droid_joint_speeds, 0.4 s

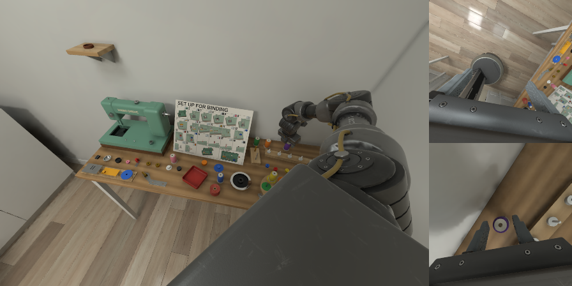R joints 51 76 -89 65 -51 -20 -4, 335 -792 53, -4 -44 -90, -100 8 0, 48. L joints 152 40 -123 130 -69 41 -134, 380 280 481, 0 0 -100, 78 -62 0, 110. Torso joints 805. Base. Camera 112 -51 740, 53 -43 -73, -63 -78 0

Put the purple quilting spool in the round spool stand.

[-0.02, -0.02, -0.01, -0.02, 0.02, 0.01, 0.00, 0.56, 0.00, 0.00, 0.00, 0.00, 0.00, 0.00, 0.00, 0.00, 0.000, 0.000, 0.000, 0.000]
